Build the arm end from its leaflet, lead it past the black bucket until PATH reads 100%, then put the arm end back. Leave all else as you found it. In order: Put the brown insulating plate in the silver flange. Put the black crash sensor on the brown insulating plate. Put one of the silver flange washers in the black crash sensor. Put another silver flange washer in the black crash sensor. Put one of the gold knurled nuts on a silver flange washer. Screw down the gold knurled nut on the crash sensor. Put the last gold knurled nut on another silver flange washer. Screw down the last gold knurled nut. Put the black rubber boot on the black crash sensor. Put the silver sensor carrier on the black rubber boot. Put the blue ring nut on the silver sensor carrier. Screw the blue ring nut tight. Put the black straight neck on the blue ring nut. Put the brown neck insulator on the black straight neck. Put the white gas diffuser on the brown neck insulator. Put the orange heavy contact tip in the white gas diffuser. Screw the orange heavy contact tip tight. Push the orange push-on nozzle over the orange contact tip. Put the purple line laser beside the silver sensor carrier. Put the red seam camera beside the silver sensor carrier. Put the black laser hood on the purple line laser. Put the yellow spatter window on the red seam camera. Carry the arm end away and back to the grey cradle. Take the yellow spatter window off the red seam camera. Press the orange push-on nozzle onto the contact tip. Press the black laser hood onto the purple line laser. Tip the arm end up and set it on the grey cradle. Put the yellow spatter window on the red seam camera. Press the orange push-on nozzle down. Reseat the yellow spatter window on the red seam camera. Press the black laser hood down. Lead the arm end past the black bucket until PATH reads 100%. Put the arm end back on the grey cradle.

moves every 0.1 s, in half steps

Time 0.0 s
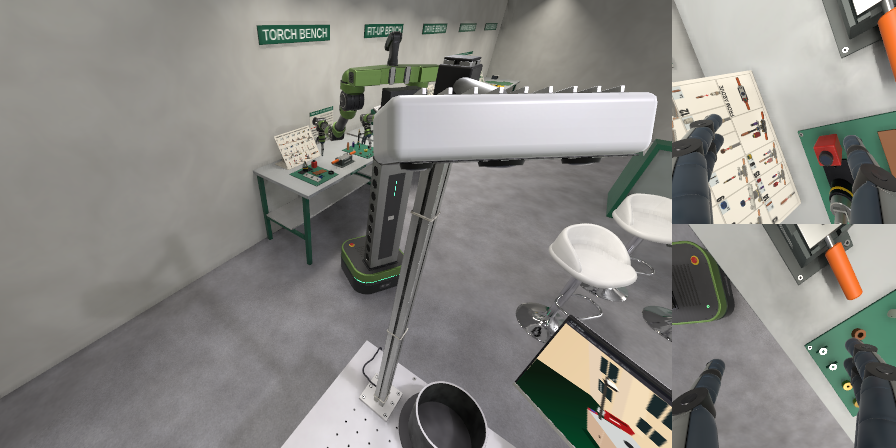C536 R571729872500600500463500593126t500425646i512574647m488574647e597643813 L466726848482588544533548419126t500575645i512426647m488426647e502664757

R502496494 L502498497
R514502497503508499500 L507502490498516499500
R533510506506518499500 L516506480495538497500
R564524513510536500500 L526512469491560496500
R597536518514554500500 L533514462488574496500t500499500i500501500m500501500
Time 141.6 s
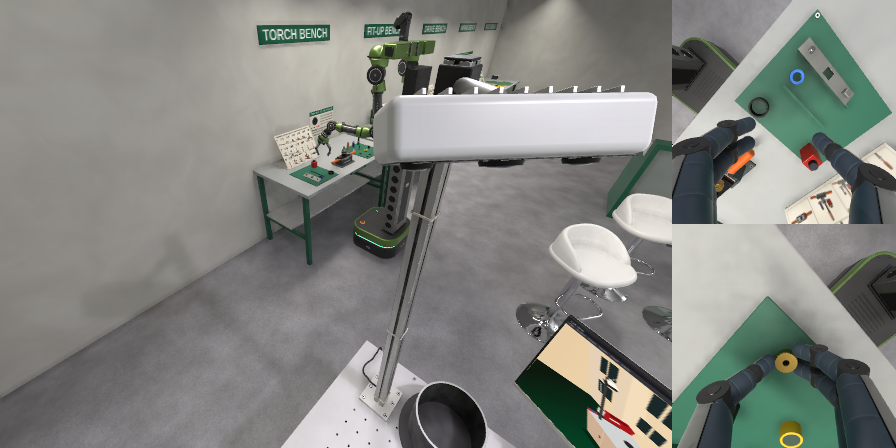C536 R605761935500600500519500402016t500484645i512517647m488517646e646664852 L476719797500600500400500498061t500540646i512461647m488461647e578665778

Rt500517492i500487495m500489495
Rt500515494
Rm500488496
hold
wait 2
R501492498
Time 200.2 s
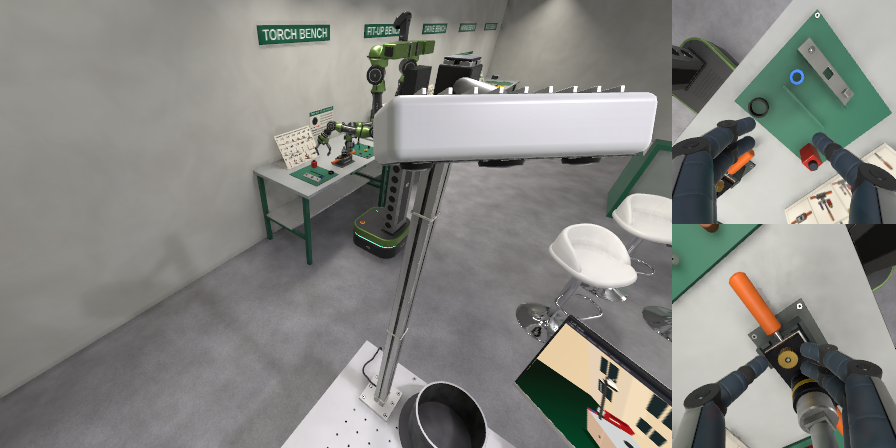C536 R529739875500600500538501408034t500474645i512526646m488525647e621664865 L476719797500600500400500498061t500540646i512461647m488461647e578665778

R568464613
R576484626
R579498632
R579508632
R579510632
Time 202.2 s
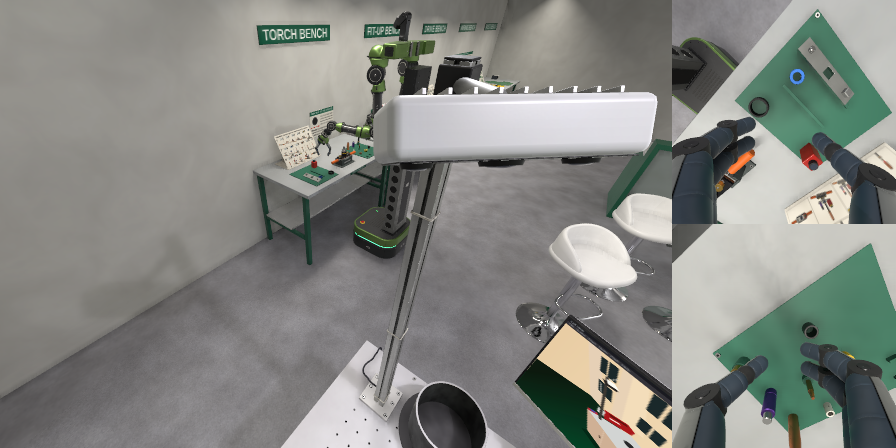C536 R579742960500600500538500408034t500474645i512526646m488525647e632665875 L476719797500600500400500498061t500540646i512461647m488461647e578665778

hold
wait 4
R499498497
hold
hold
hold
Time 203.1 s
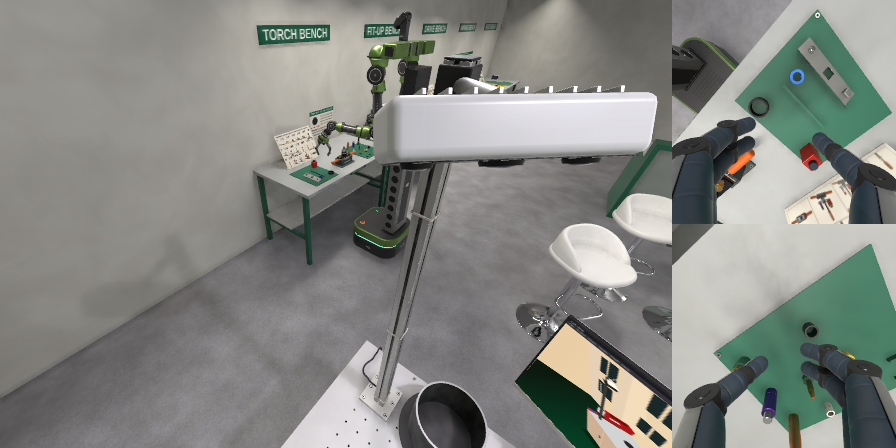C536 R578742960500600500538500408034t500474645i512526646m488525647e632665875 L476719797500600500400500498061t500540646i512461647m488461647e578665778

hold
B500504500
B501513500
B502527500
B502540500
B503551501
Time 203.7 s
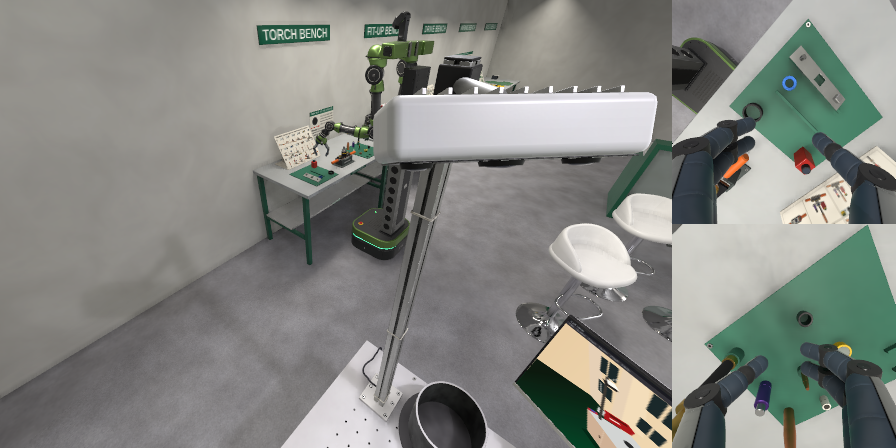C536 R573742954499600500538500408034t500474645i512526646m488525647e626665867 L471718792499600500400499498061t500540646i512461647m488461647e571665771

B503558501
B504561501
B503559500
B503553500
B503544500
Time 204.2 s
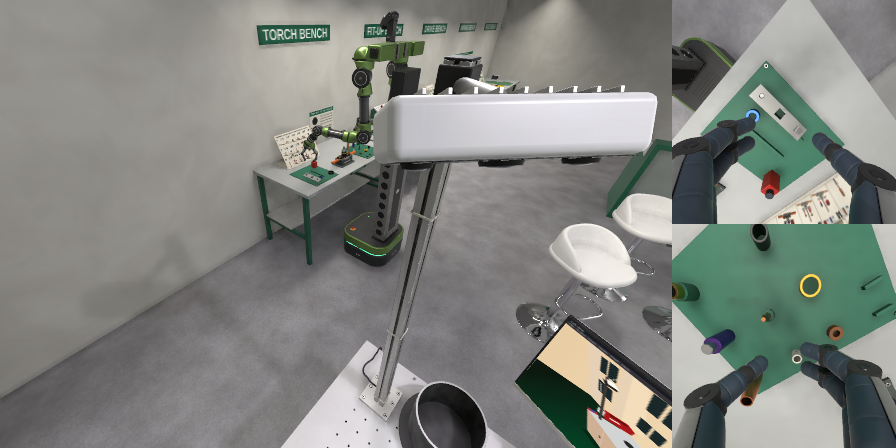C536 R551741931500600501538501408034t500474645i512526646m488525647e606665846 L449719768500600501400500498061t500540646i512461647m488461647e552665749

B502532501
B501518501
hold
hold
hold
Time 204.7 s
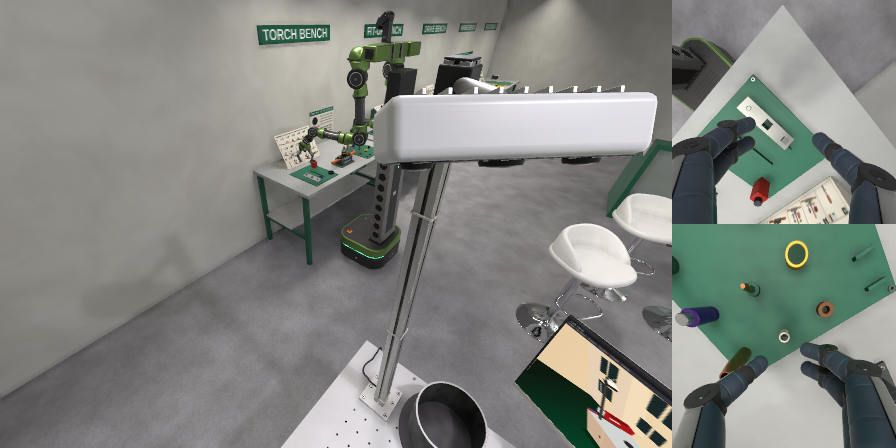C536 R545742925500600500538500408034t500474645i512526646m488525647e600665839 L444719761500600500400500497061t500540646i512461647m488461647e546665742

hold
hold
hold
hold
hold
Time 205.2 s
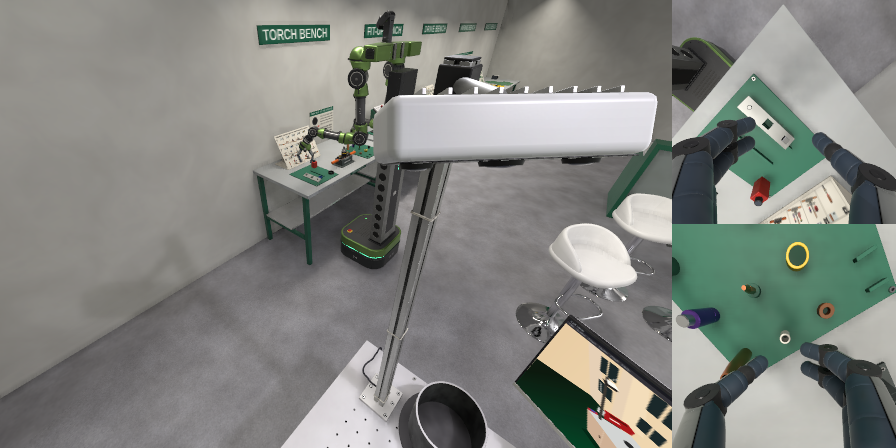C536 R545742925500600500539500408034t500474645i512526646m488525647e600665839 L444719761500600500400500497061t500540646i512461647m488461647e546665743

hold
hold
L524514519
L544532538t500502500i500498500m500499500
L570552561
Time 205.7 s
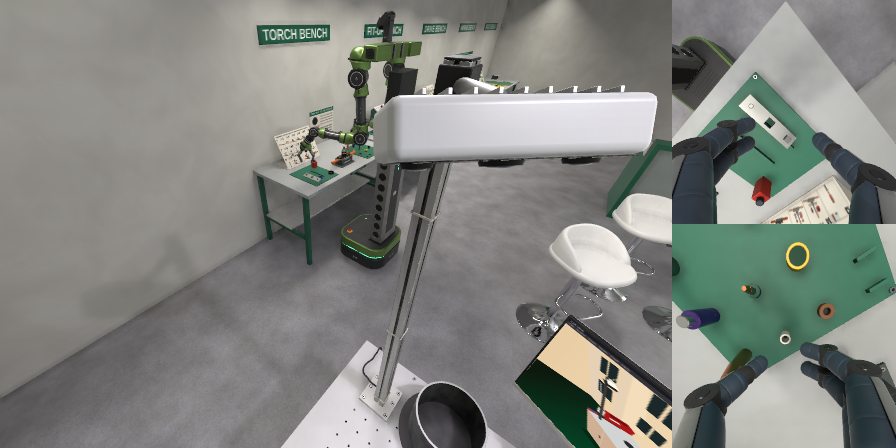C536 R546742925500600500538500408034t500474645i512526646m488525647e600665839 L446720764500600500400500497062t500540646i512461647m488461647e547665742

L588562573
L597568582m500499500
L602572585500502500500
L602572588
L600572587
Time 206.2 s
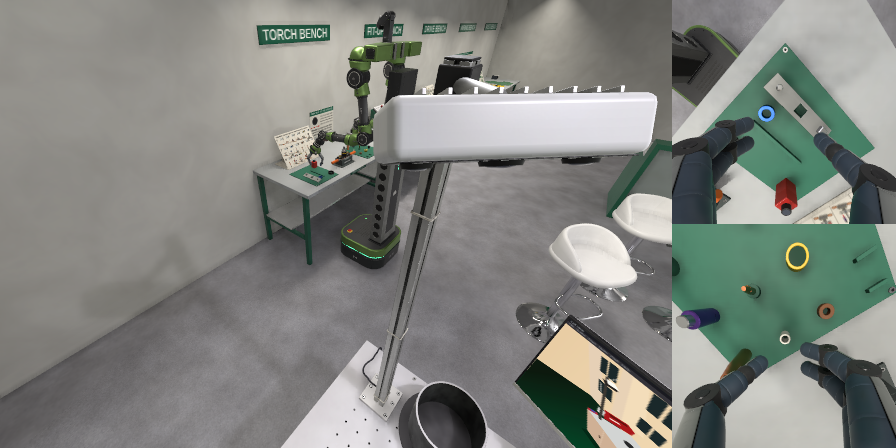C536 R546742925500600500538500408034t500474645i512526646m488525647e600665839 L463733779500600499400500498064t500541646i512460647m488460647e553663734

L600572587
L600574587
L599570586
L594566582503502499500
L580556567
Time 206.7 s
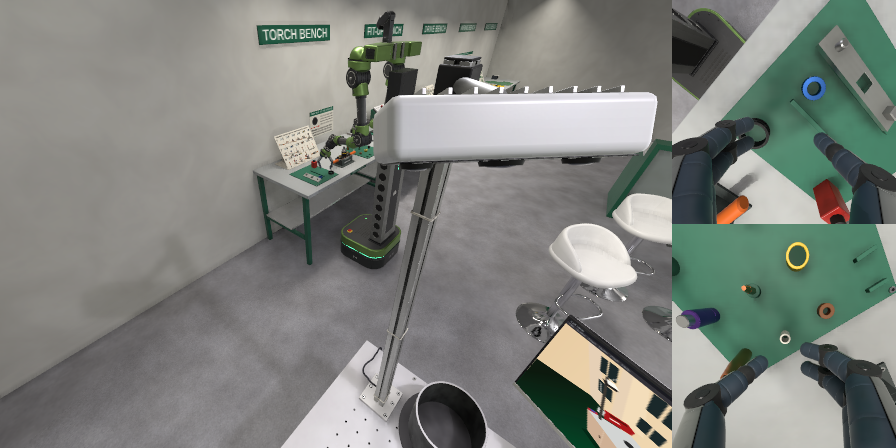C536 R546742925500600500538500408034t500474645i512526646m488525647e600665839 L482747796499600499400499498064t500541646i512460647m488460647e547663730

L561544552
L542530534
L528518522
L518510513
hold
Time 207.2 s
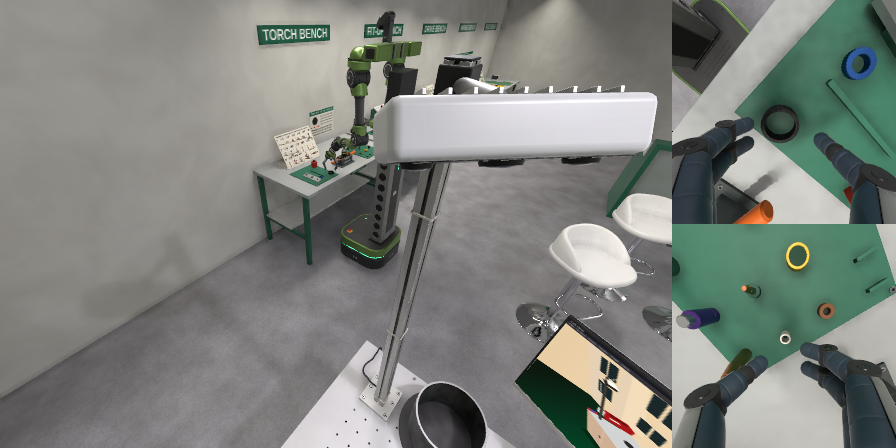C536 R546742925500600500538500408034t500474645i512526646m488525647e600665839 L491753803500600500400500499064t500541646i512460647m488460647e543664731

L505502503500500500500
hold
hold
hold
hold
L502518494
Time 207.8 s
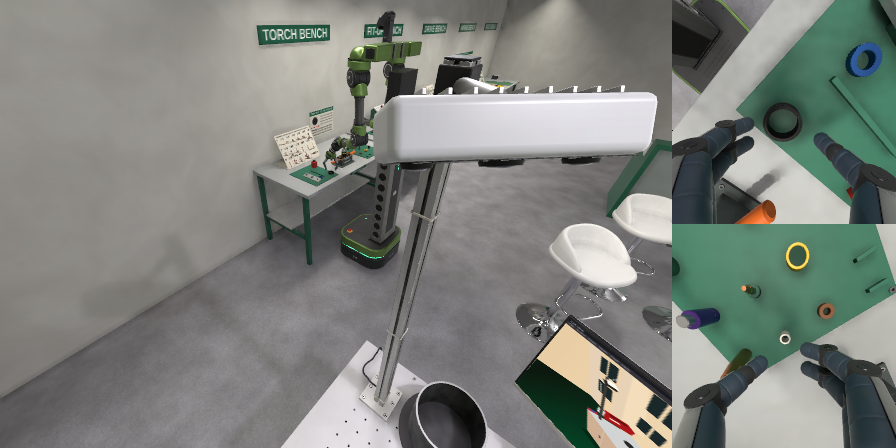C536 R546742925500600500538500408034t500474645i512526646m488525647e600665839 L491754804500600500400500499064t500541646i512460647m488460647e543664732

L503536492
L503546492
L502542494
L502528497
hold
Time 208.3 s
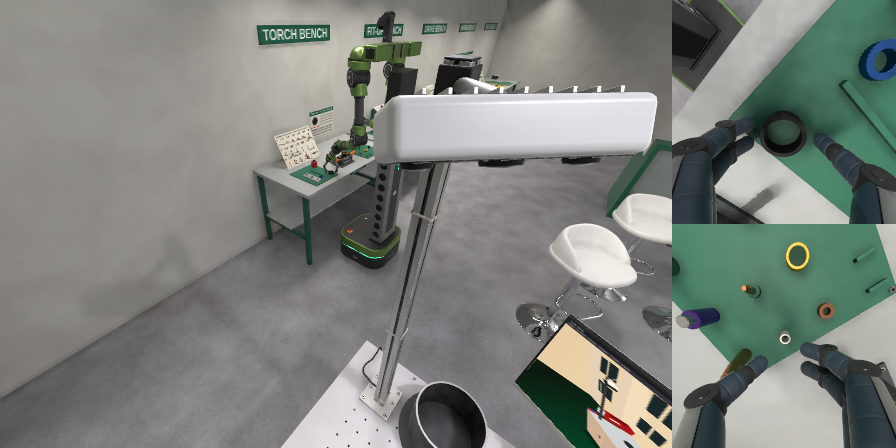C536 R546742925500600500538500408034t500474645i512526646m488525647e600665839 L491760803500600500400500499064t500541646i512460647m488460647e542665734

hold
Lt500496500i500504500m500504500
Lt500488500i500512500m500512500
Lt500488500m500512500
Lt500489500i500512500m500511500
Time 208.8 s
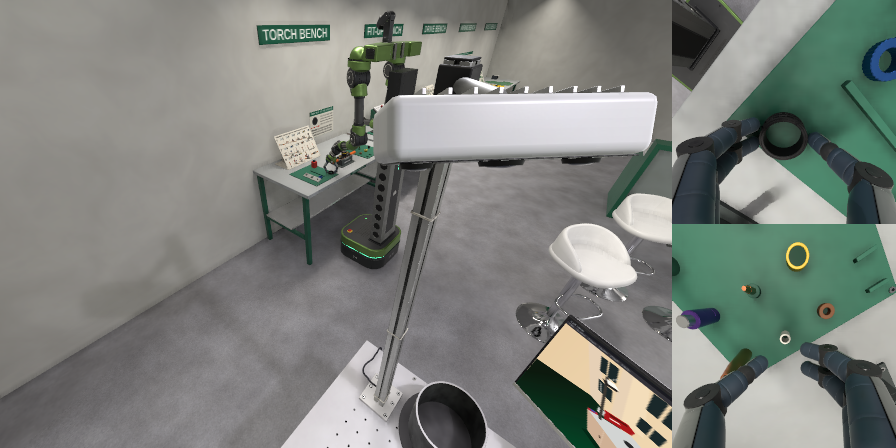C536 R546742925500600500538500408034t500474645i512526646m488525647e600665839 L491761803500600500400500499048t500533646i512468647m488468647e542665734

Lt500496499i500504499m500503499
Lt500491497i500506498m500507498
Lt500484495i500510497m500512497
Li500511497
Lt500484496i500513497m500514497
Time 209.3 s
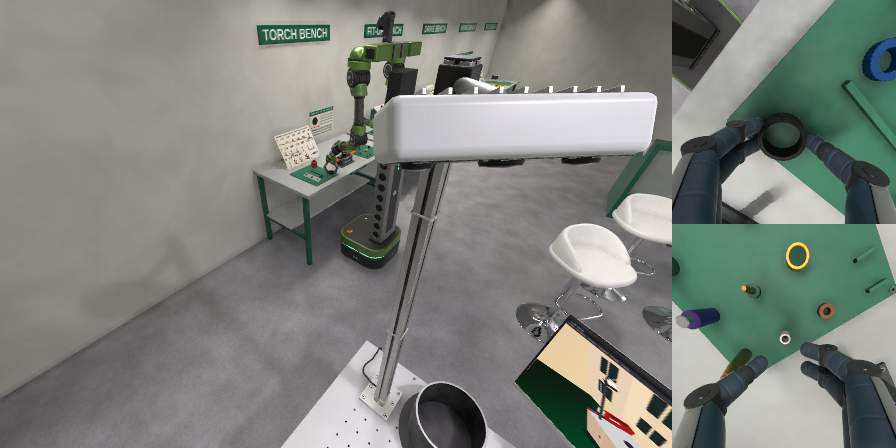C536 R546742925500600500538500408034t500474645i512526646m488525647e600665839 L491761803500600500400500499042t500530645i512470646m488470647e542665734

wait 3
L501498498
L501490498
L501482498
L500472500
L501470498
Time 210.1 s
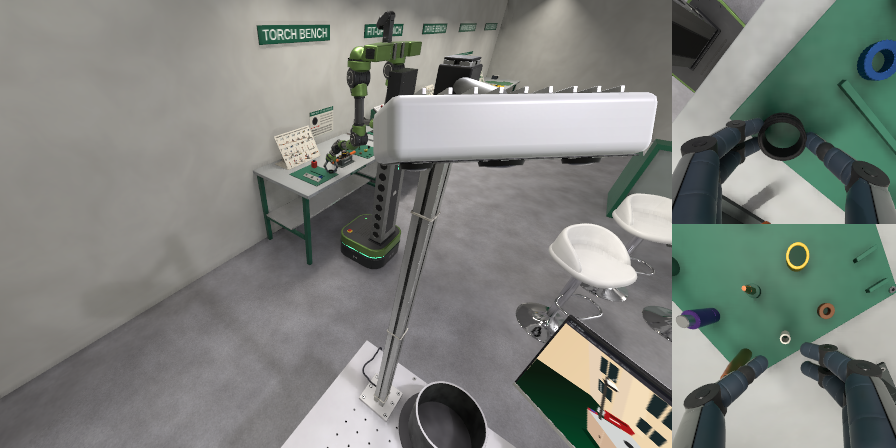C536 R546742925500600500538500408034t500474645i512526646m488525647e600665839 L491759803500600500400500499042t500530645i512470646m488470647e542664733

L501474498
hold
hold
hold
hold
L514480522
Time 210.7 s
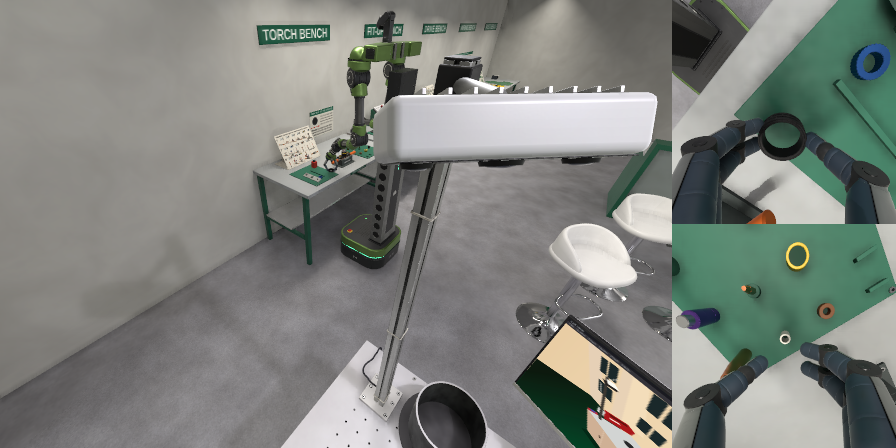C536 R546742925500600500538500408034t500474645i512526646m488525647e600665839 L491756803500600500400500499042t500530645i512470646m488470647e543664732

L529460549501500498500
L545438580
L555424596499500497500
L561416608
L565412613
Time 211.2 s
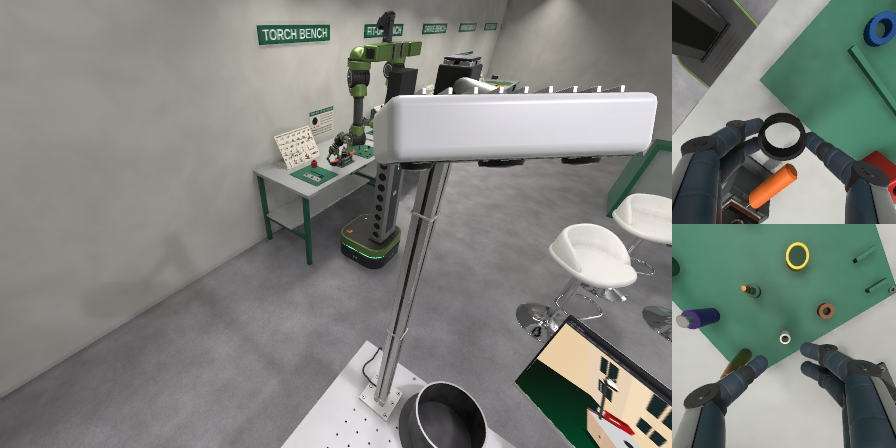C536 R546742925500600500538500408034t500474645i512526646m488525647e600665839 L499746816500600500400500499042t500529645i512470646m488470647e539665737

L565412613499500497500
L566412612501500496500
L566414609
L562416604
L552428587
